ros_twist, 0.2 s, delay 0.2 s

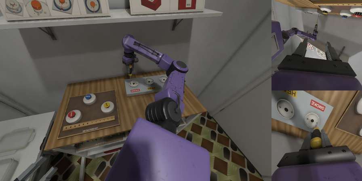R 400 -575 209, 0 0 -100, 31 95 0, 30. L 396 81 194, 0 -100 -6, 100 0 -1, 60. Base. Head -62 49. Camera 86 -69 648, 30 -58 -76, -89 -46 0

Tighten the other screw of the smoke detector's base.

right_twist: {linear: {x: 0.007, y: 0.004, z: -0.001}, angular: {x: 0.00, y: 0.00, z: -1.92}}
right_gripper: {position: 0.020}
left_twist: {linear: {x: 0.000, y: 0.000, z: 0.000}, angular: {x: 0.00, y: 0.00, z: 0.00}}
left_gripper: {position: 0.060}
cmd_vel: {linear: {x: 0.000, y: 0.000}, angular: {z: 0.00}}
head: {pan: 0.00, tilt: 0.00}
